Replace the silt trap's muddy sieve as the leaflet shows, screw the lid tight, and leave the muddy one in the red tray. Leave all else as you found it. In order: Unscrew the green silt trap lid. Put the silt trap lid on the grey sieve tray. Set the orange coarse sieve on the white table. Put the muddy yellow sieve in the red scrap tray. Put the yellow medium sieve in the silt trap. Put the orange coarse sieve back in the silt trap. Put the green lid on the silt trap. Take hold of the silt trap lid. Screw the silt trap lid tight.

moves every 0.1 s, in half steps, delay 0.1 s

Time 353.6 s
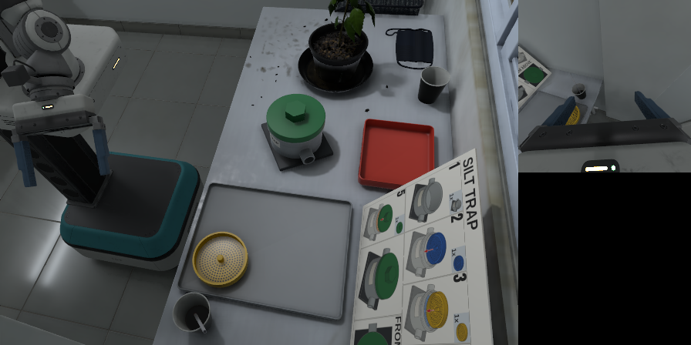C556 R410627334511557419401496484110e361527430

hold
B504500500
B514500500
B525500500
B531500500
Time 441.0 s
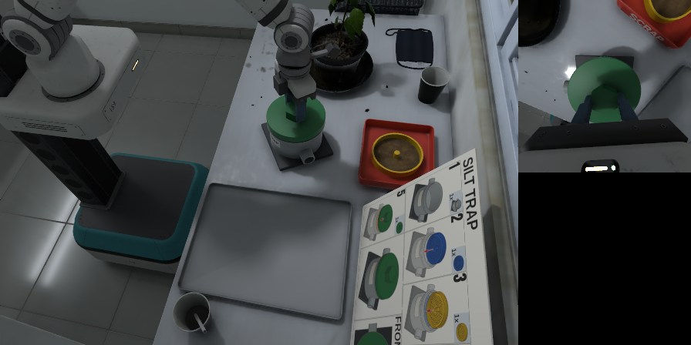C556 R507677408500600499531499405044e437559423

R505500503502532501500
hold
hold
R505498503502498501517
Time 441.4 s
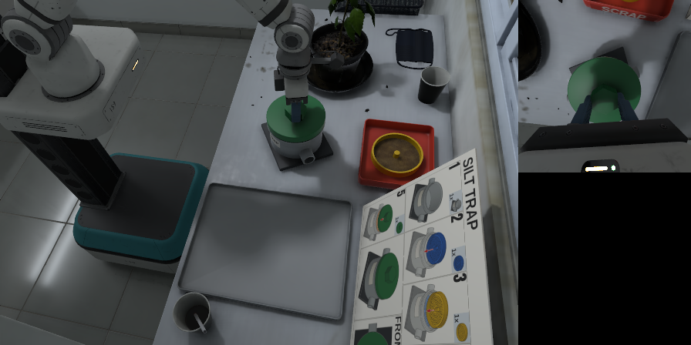C556 R507677408500600499503499400044e438559423

hold
hold
R500502500502500501500
R498500499502496501500
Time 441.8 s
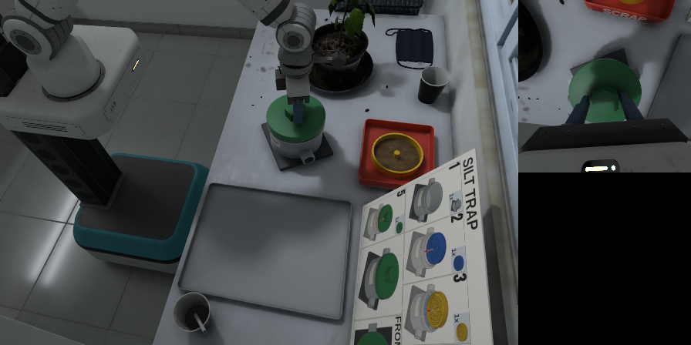C556 R507677408500600499503499400061e438559423

R500500500500478500500
R500500500500454500500
R500498500500422500500
R500498500500396500500
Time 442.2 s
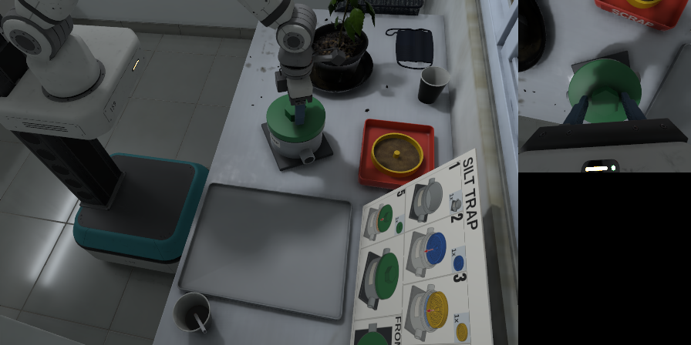C556 R507677408499600500520500402061e438559423

R500500500500384500500
R500500500502382501500
R498500499502384501500
R498500499501384498500
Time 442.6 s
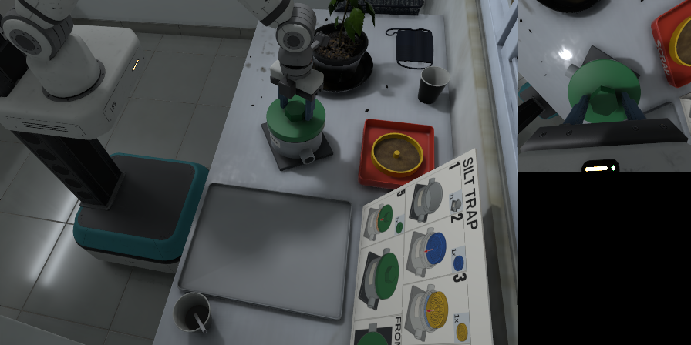C556 R507677408500600499586500448061e438559423

R500498500501382498500
R500498500500382500500
R500500500500382500500
R500500500500382500500
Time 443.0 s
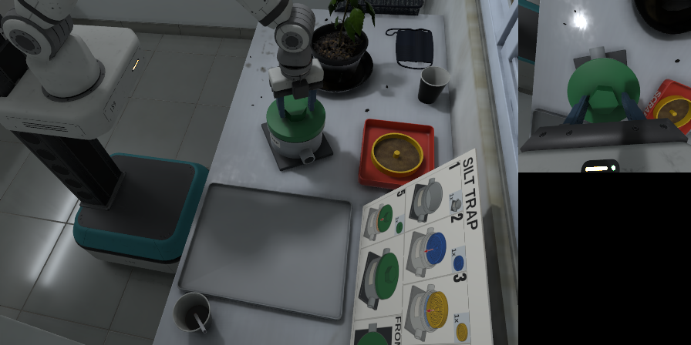C556 R507677408501600499594500533061e437559423

R500500500500382500500
R500500500500382500500
R499500502500384500500
R499500502500384500500
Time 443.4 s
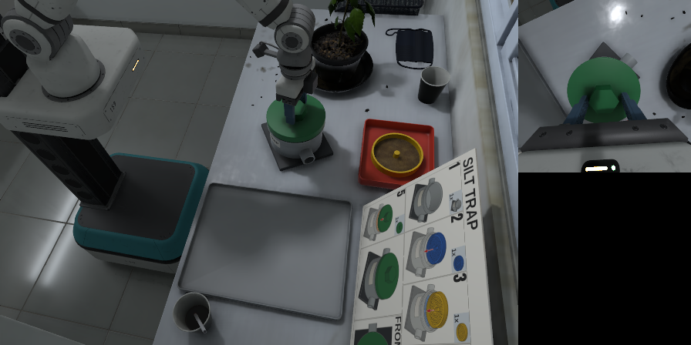C556 R507677408501600500545500589061e437559423

R500500500500382500500
R500500500500382500500
R500498500500382500500
R500498500500382500500
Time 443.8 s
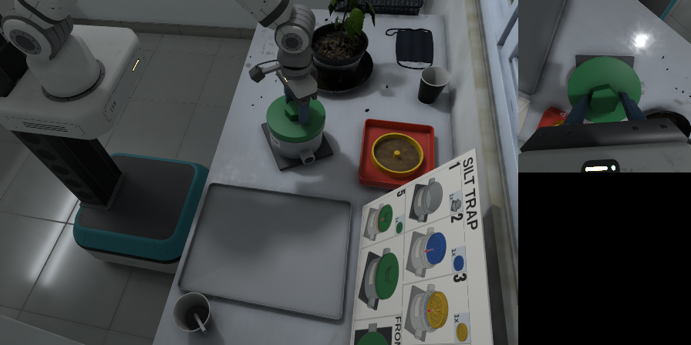C556 R507677408501600500450500587061e438559423

R500500500500382500500
R498500499500384500500
R498500499500384500500
R500498500500386500500
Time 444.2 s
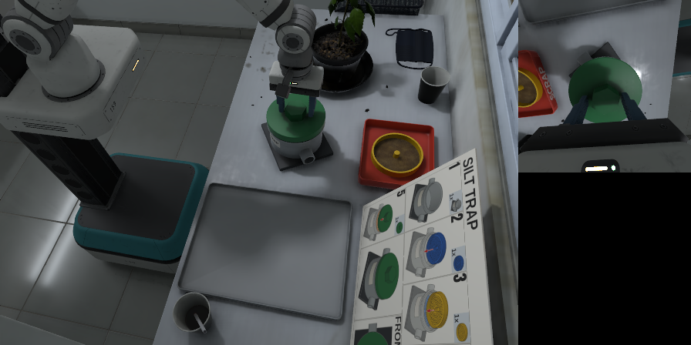C556 R507677408500600501404500527061e438559423

R500500500500408500500
R500500500500438500460
R500500500500468500460
R500498500500490500460
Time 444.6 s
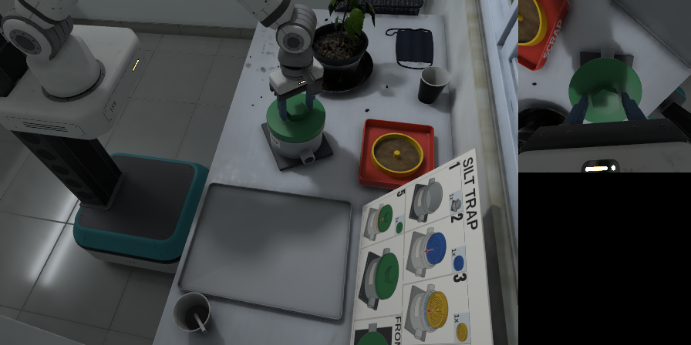C556 R507677408499600500413500451061e438559423

hold
hold
hold
R500500500500500500460
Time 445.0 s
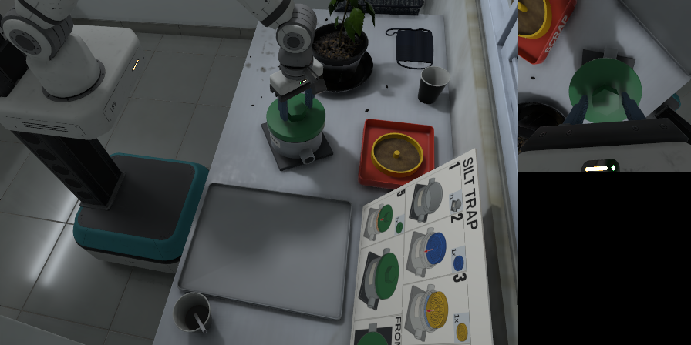C556 R507677408499600500415500447059e438559423

R500500500500500500460
R503500504501500498490
R503500504501500498490
R503500504501502498490
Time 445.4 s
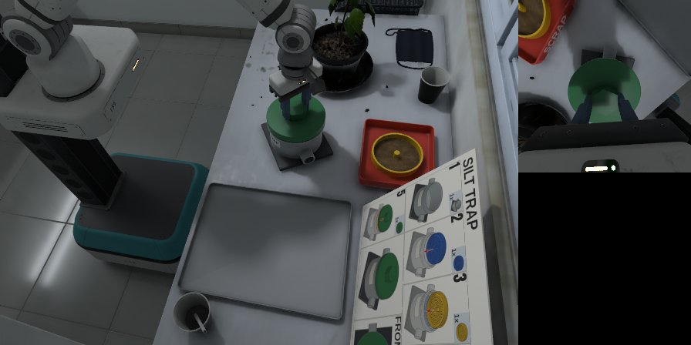C556 R507677408499600500415499447044e438559423

R503500504501520498500
R503500504500544500500
R503500504500574500500
R503500504500598500500
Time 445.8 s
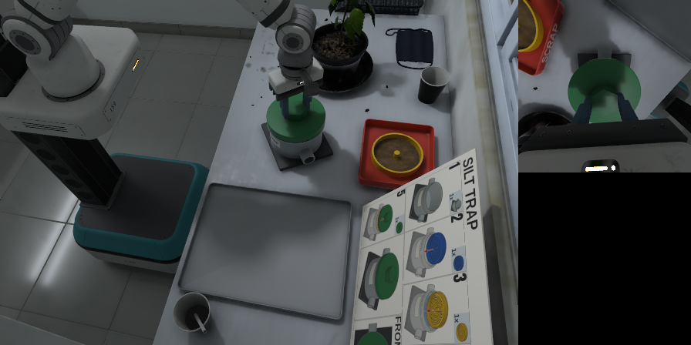C556 R507677408499600500405499468044e438559423

R503500504500610500500
R503500504498612499500
R504500502498612499500
R504500502498612499500
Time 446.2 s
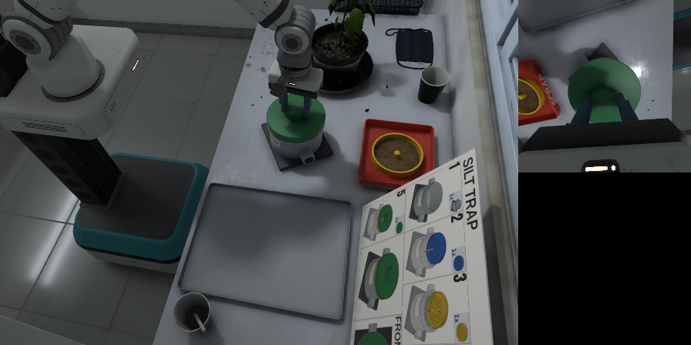C556 R507677408500600501411500546044e438559423

R504500502498614499500
R504500502497614501500
R504500502497612501500
R504500502499612502500
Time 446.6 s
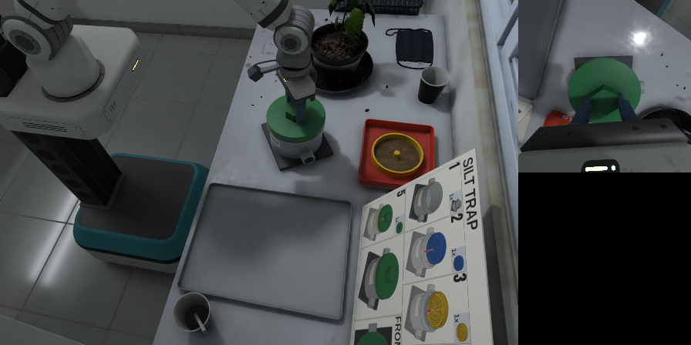C556 R507677408501600501475500597044e437559423

R504500502499614502500
R504500502499614502500
R504500502499612502500
R504500502499612502500
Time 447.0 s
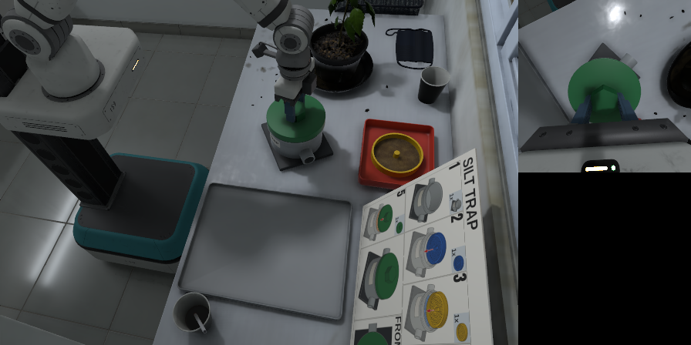C556 R507677408501600500556499583044e437559423

R504500502499614502500
R504500502499614502500
R504500502499612502500
R502500501499612502500
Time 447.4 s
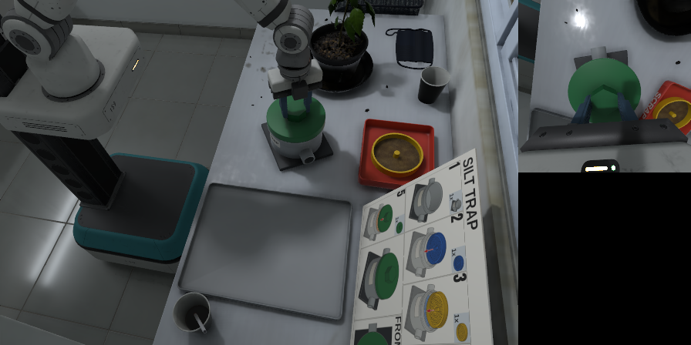C556 R507677408501600500597499524044e437559423

R502500501501614503500
R502500501501610503500
R502500501501588503500
R502500501501566503500
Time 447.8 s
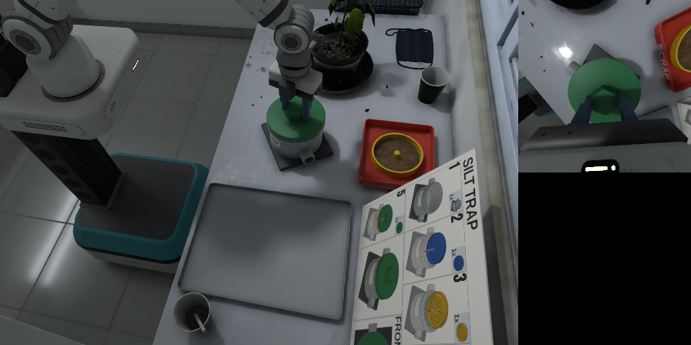C556 R507677408501600499579499438044e438559423

R502500501501548503500
R502500501501538503500
R502500501501532503500
R502500501501528503500
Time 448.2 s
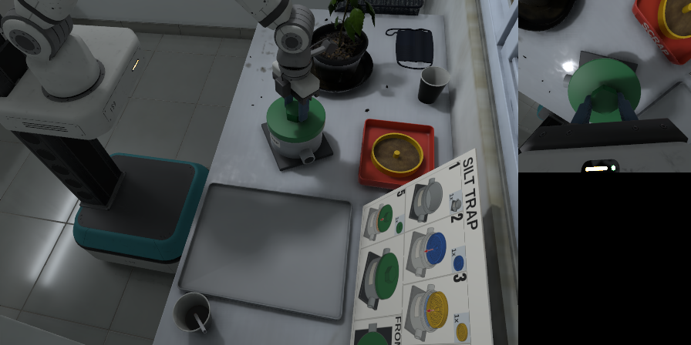C556 R507677408500600499555499417044e438559423

R502500501502518501500
hold
hold
R502500501500514500528
hold
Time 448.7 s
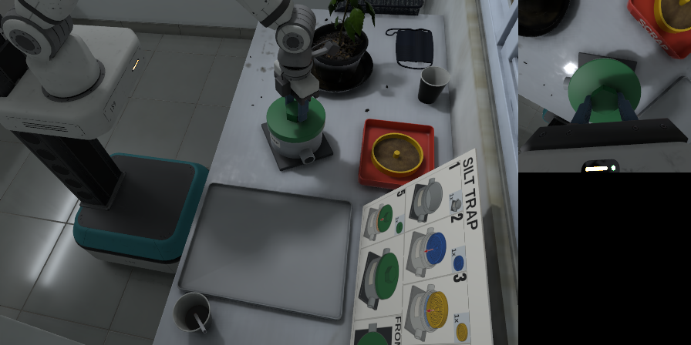C556 R507677408500600499551499414044e438559423

hold
hold
hold
hold
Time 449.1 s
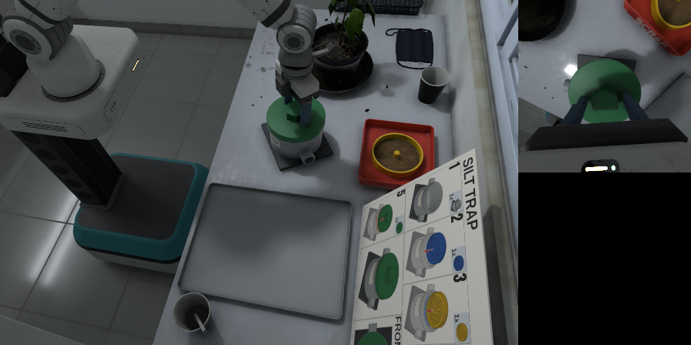C556 R507677408499600499547500412067e438560423

R500498500
R498486499
R498472499501500498528
R496450500501502494500
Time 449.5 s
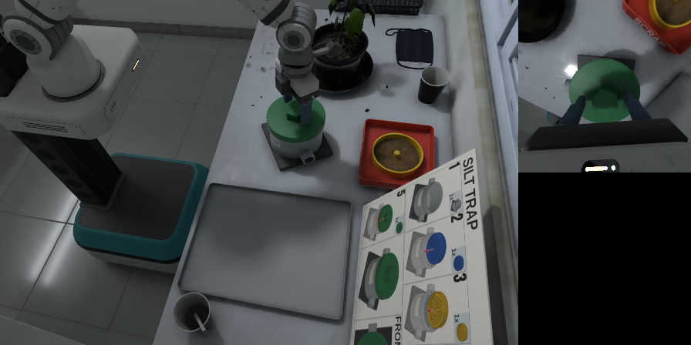C556 R507676408500600499546500411072e438559423

R492434503498504486500
R483436507499510470500
R475446510502514456500
R473456509508514453500
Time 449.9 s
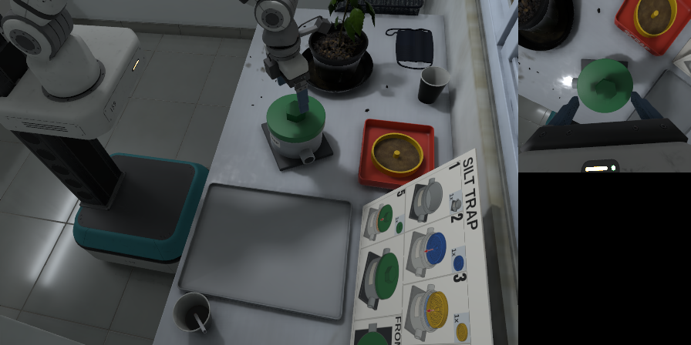C556 R505663409516599499541492409100e427549425

R473462509511512454500
R479472505513510464500
R482476505512508475500
R487482505512506479500
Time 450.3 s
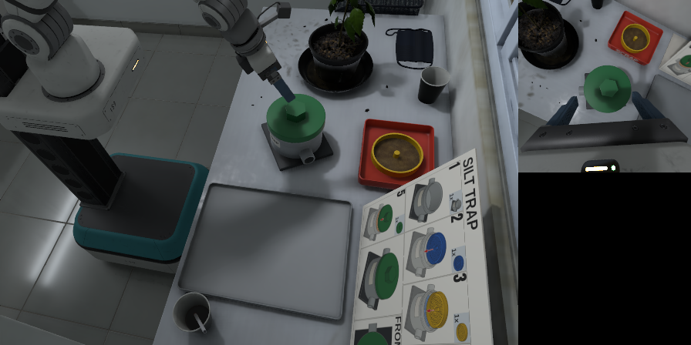C556 R500656411545589504530489405100e411538426

R488484507512504481500
R486482506514504480500
R486480506517502479500
R488480505516502481500
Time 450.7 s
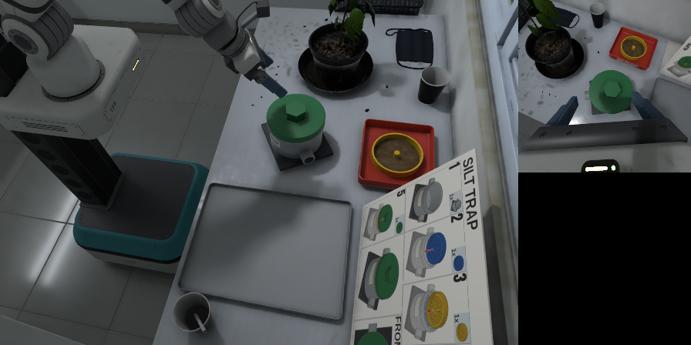C556 R497652412556582509525494403100e405535426

R493484505513502487500
hold
R499498502502500496500
R500500500
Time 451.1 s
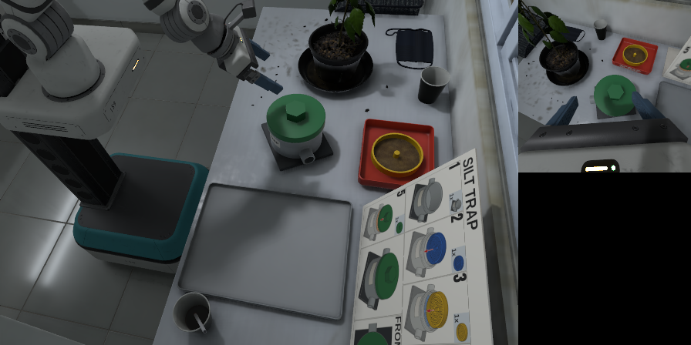C556 R495649413564575516524500403100e402534425

hold
hold
hold
hold
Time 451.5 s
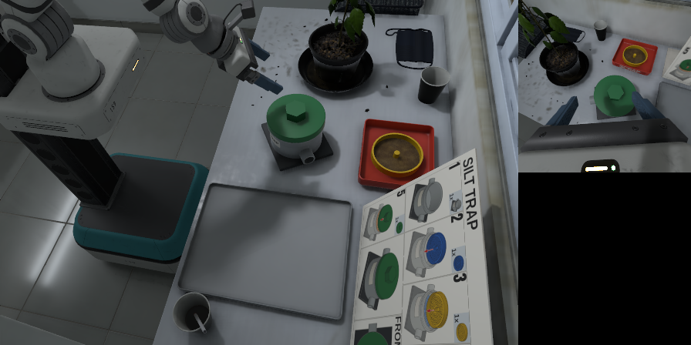C556 R495649413565574516524500403100e402534425

hold
hold
hold
hold
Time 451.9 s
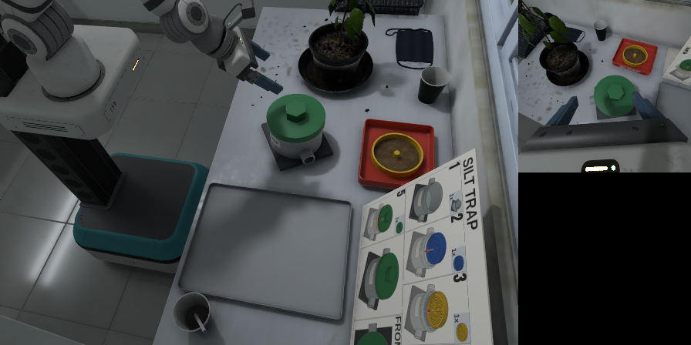C556 R495649413565574516524500403100e402534425

done
